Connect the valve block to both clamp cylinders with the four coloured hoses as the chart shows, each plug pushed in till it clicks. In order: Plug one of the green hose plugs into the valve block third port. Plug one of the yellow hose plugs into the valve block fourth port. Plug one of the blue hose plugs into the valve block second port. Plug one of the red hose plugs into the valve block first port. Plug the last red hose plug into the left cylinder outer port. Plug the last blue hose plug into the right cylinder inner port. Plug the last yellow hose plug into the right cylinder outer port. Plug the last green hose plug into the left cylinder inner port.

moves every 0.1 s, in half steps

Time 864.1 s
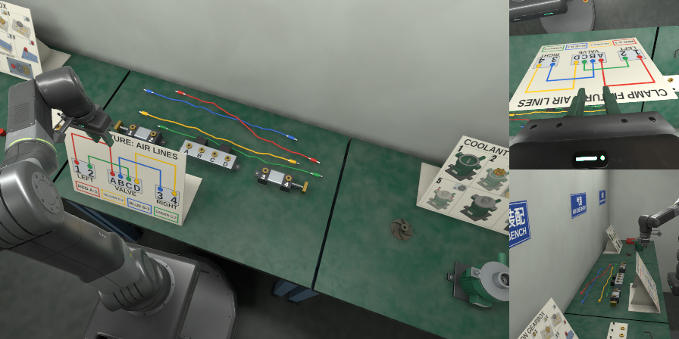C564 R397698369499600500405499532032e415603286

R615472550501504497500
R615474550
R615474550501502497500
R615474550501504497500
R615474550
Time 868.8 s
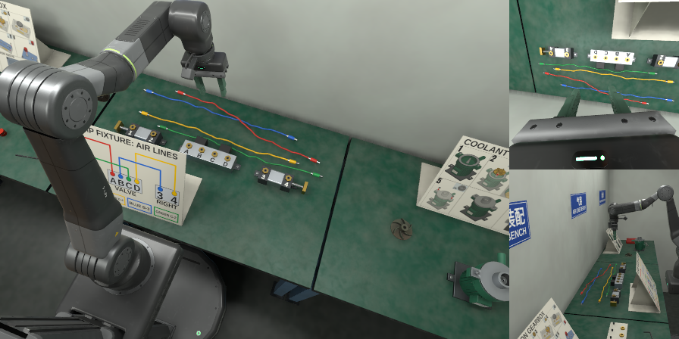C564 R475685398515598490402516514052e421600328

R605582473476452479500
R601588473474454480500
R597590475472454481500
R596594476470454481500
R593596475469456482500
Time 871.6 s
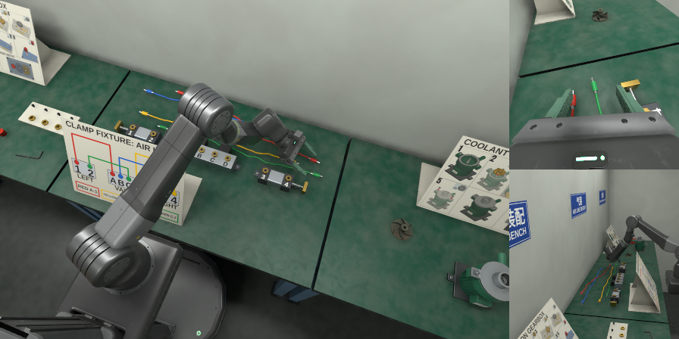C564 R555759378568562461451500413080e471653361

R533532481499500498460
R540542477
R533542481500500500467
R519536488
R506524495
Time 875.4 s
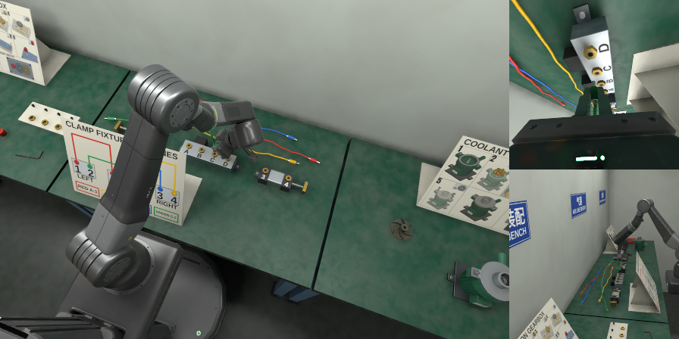C564 R467749392448580530450500414012e456622346

R492514488503500505500
hold
R499500498
hold
hold
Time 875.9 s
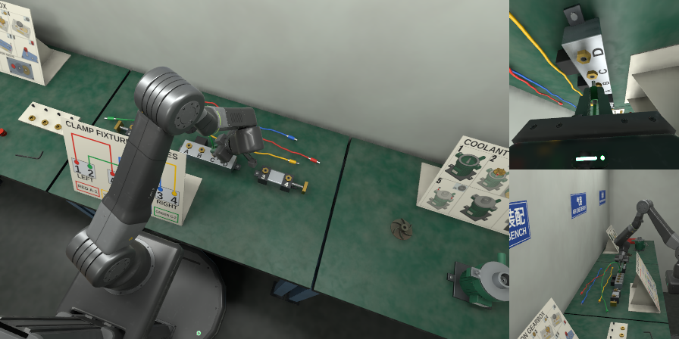C564 R466751390446578531450500414012e458624346

hold
hold
R498506501
R497514504499500498500
R496514502
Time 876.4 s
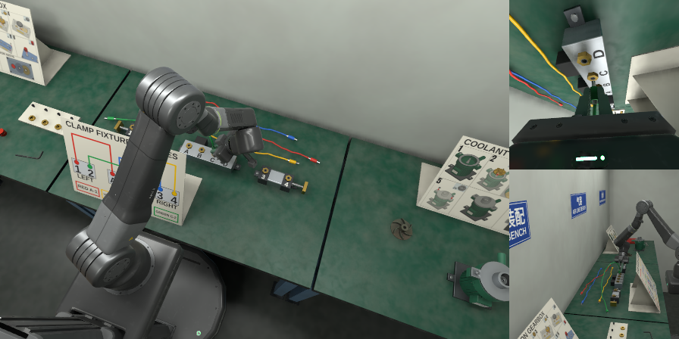C564 R466753391447579531450500414012e458625347

R497512499
R497512499
R497512499
hold
hold
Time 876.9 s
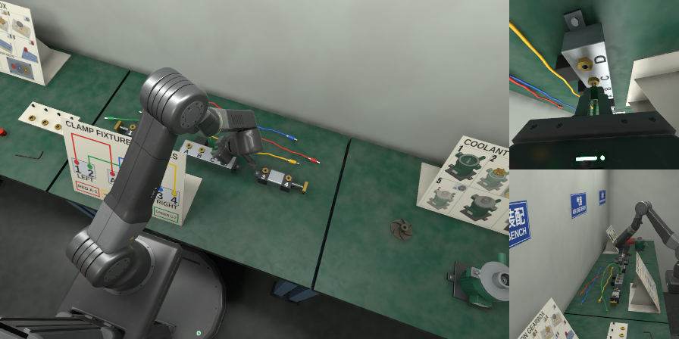C564 R466755391447579531450500414012e459627348

R497504499
hold
R497504499
R497510499
R497516499
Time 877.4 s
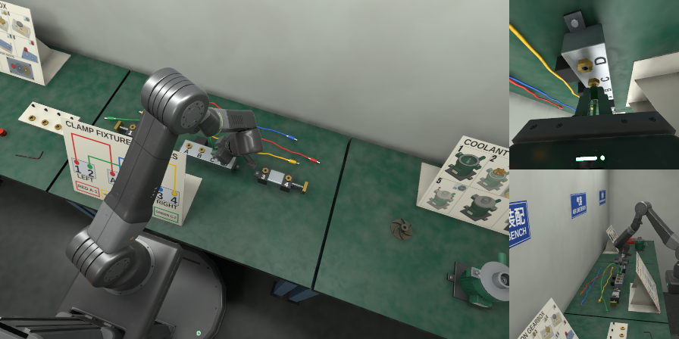C564 R466756391447579531450500414012e460627349

R497522499
R497526499
R497520499
hold
R497510499
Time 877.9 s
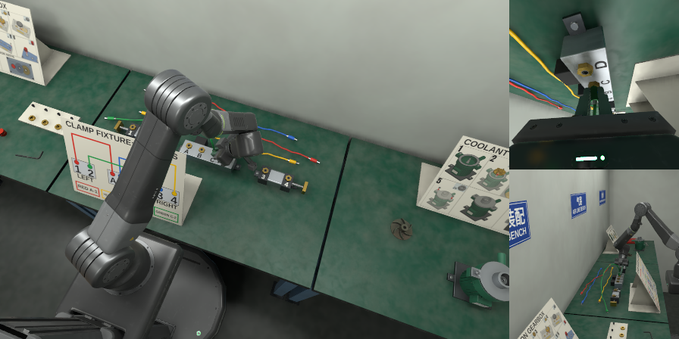C564 R466758391446578531450500414012e461629349

R497504499
R497500499
R497496499
hold
hold
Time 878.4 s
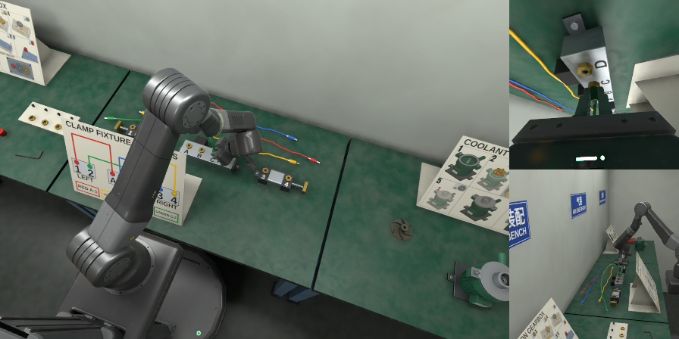C564 R466758391447579530450499414012e460628349

R499496498500500500520
hold
hold
hold
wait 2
R499496498
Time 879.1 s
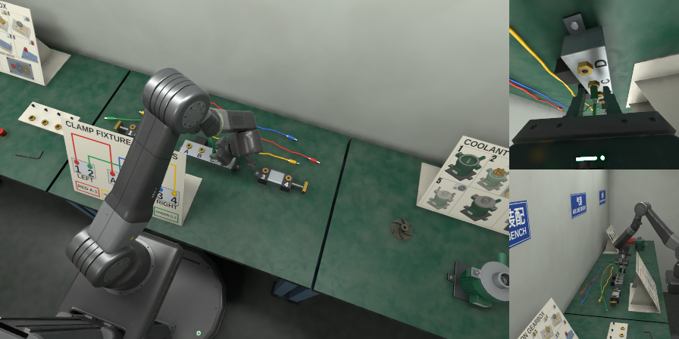C564 R467757391447579530450499414032e460628349

R504488495
R511474490
R516458487500502500500
R517438489496508505500
R511418495488516508500
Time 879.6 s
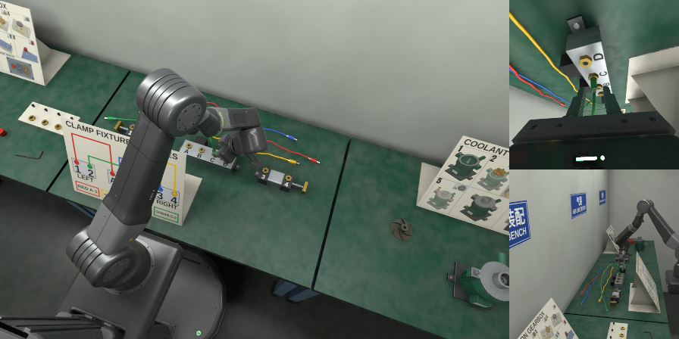C564 R470748389447579531447497415032e458622344

R494402505480528513500
R473392518471538517500
R456396529464548523520
R442408541459556525500
R431424549455560530500
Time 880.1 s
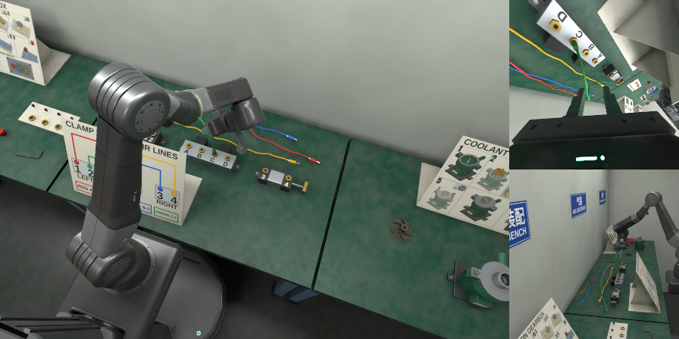C564 R462721395445578529423465447032e443609335

R423440552453562531500
R423456555452562529500
R421468556451562527500
R419484557450562530500
R417496558450562530500
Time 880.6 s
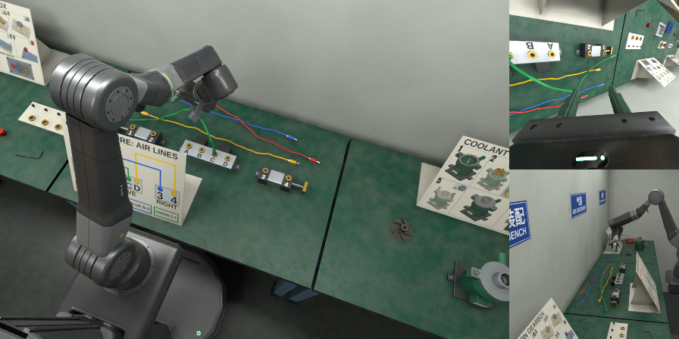C564 R443710409441576528423437511052e432606337

R417508558449562528500
R417520558448560526500
R419534557447560529500
R423548555447560529500
R428564552448558526500
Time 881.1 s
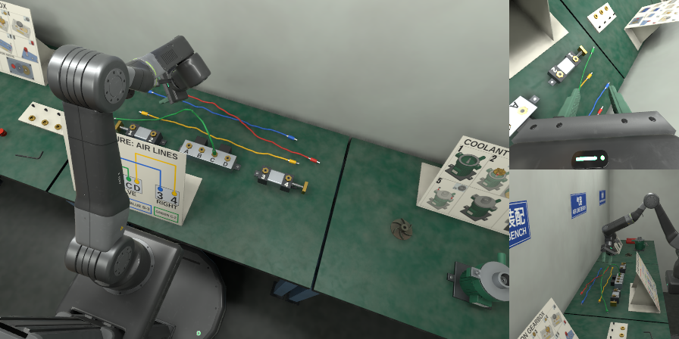C564 R419718428436572526473448581052e425612350

R432580548449556524500
R440594542451554523528
R452608533455548521500
R465610524464540518500
R479602515473532514500
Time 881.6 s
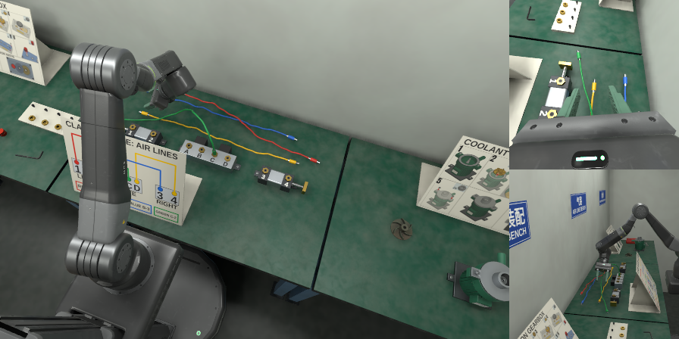C564 R404744439433570524523488597061e422629369

R488580508480522510500
R495554503488512506500
R499530498494506501500
hold
R501500497500502500500
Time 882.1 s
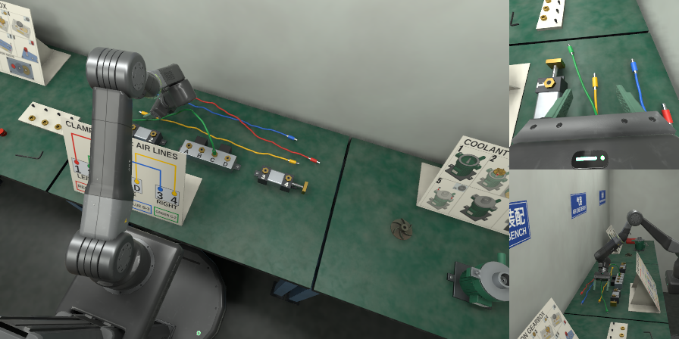C564 R402758440432570524534500594080e423638376

hold
hold
R499500498
hold
R501500497
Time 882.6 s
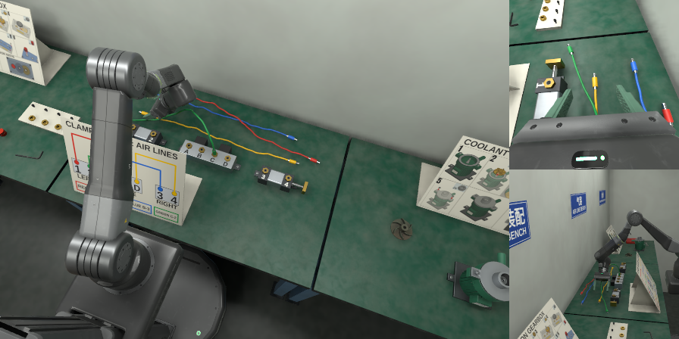C564 R402758440433570525535500594080e423638376

hold
hold
hold
R490508503500500500460
R477518507500500500460
R462532513500502500460
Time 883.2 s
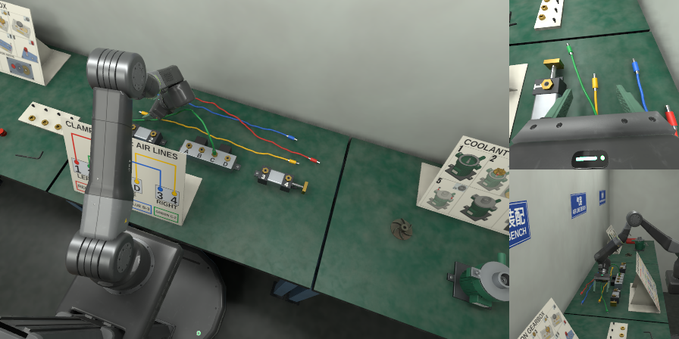C564 R400760441432570524535501594080e422640378

R456542516502504499500
R463542512502504499460
R477534507501502502475
R489524501
R498514501
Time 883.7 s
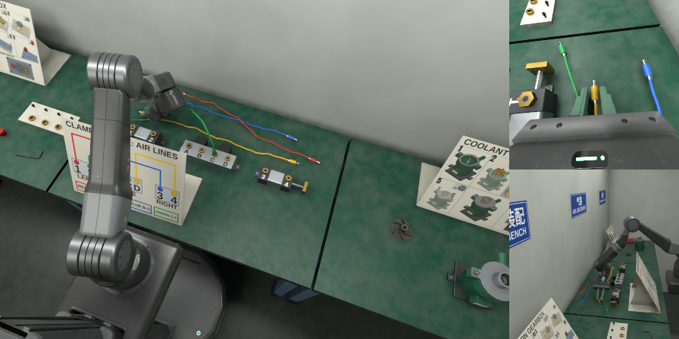C564 R392770444433569526537500593021e418648383

R502504499
hold
R501500497502500499479
hold
hold
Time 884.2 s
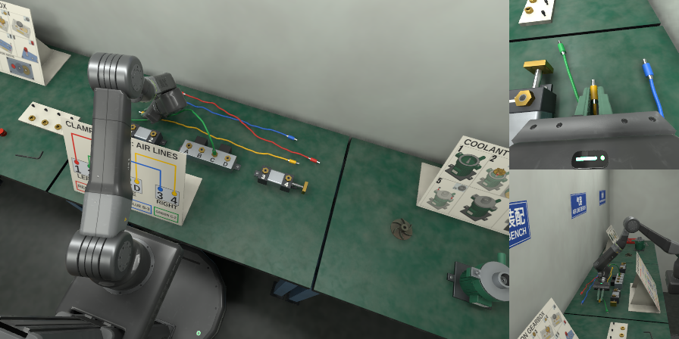C564 R392771444433569527536500593013e418648383

hold
hold
hold
R502490499
R505478497
R518460491502498499500
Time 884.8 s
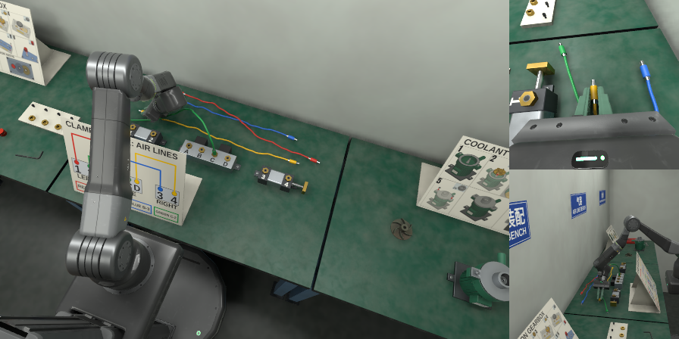C564 R393768444433569527536499593013e418647382

R535446485505494497500
R560438476509490495500
R580438468513486495500
R595448463517482494500
R605460460521480492500
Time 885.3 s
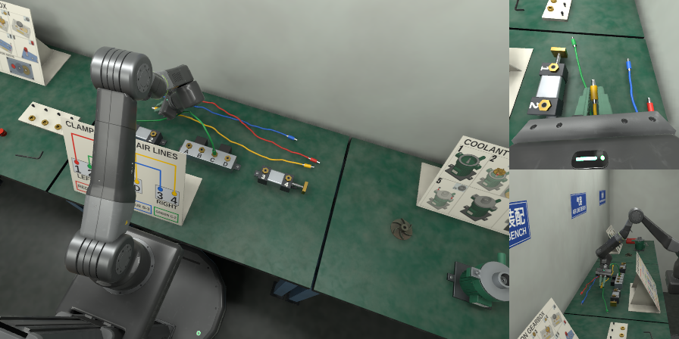C564 R410754438433569527526488596013e428635373

R610472460522476491500
R613482458523474488500
R615490457526474485500
R614492455530476480500
R614494455532476475500
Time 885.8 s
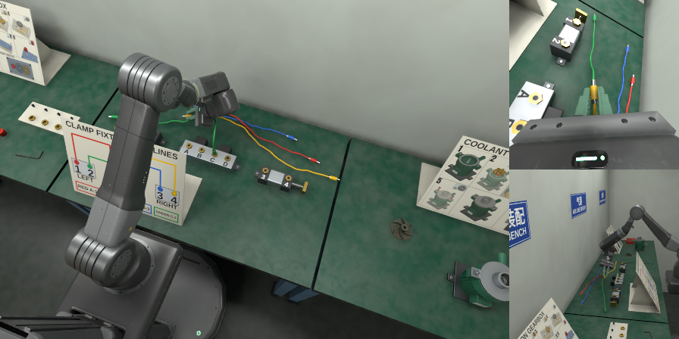C564 R444749425437572530498460592013e444632364

R614494455534474469500
R612488456535474462500
R605478455536474457500
R594460452538472451500
R579444448536472448500
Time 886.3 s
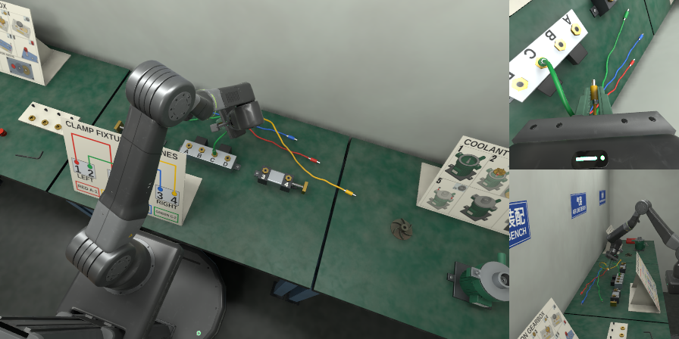C564 R474742412458580542456441568013e453624350

R557424444535472446500
R538414438534472443500
R517426428530472440500
R499448424525474440500
R491488433523476443500
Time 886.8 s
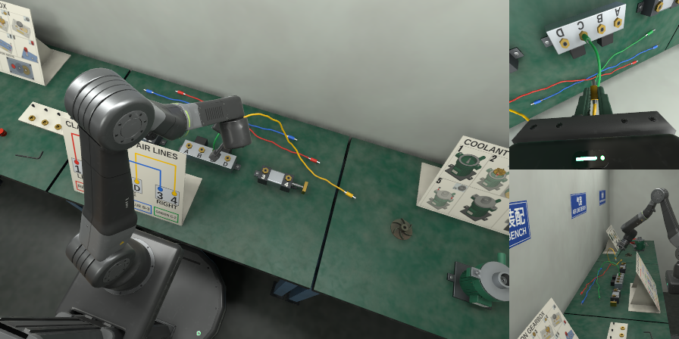C564 R480725394490580559414463535013e441604326

R488524446518480448500
R490550463514484457500
R493564477510486466500
R495572487506488472500
R499570494504492478500
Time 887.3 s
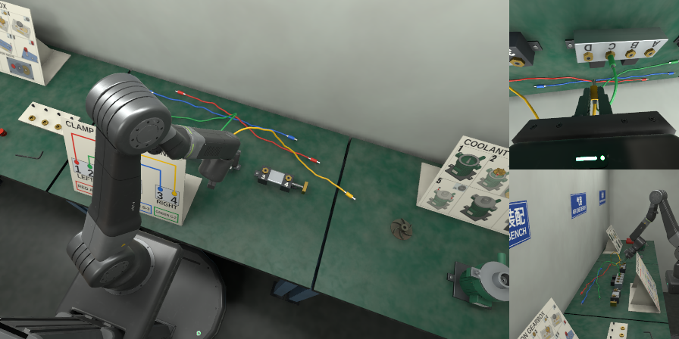C564 R478741386508574567403492521013e447607326

R500568500504494482500
R499550503503494487500
R499528503
R497510499
R497502499502500499500
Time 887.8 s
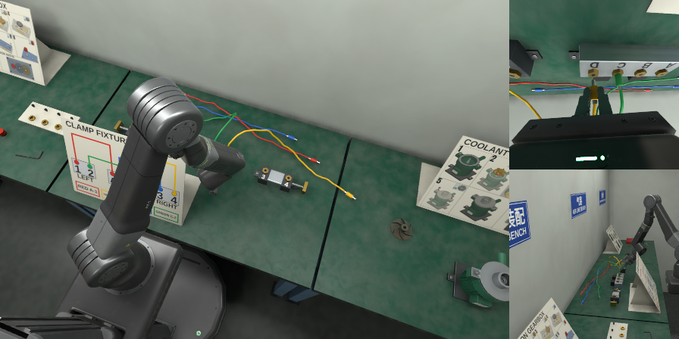C564 R479751386512572568402499518013e459616332

hold
hold
hold
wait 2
R497496499
hold
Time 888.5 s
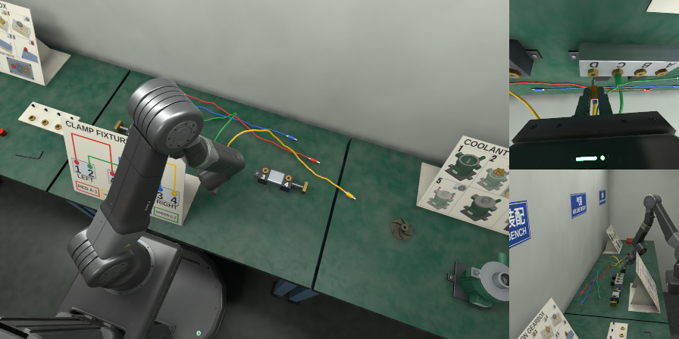C564 R479751387512572569402499518013e459616331

hold
R497506499501500497500
R498514501
R498514501499500498500
R497512499
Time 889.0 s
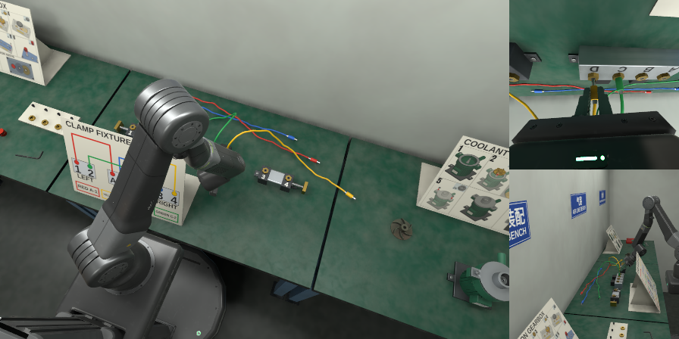C564 R478753387513572568402500518013e461618333

R497512499
R499510498
R497510499
hold
hold
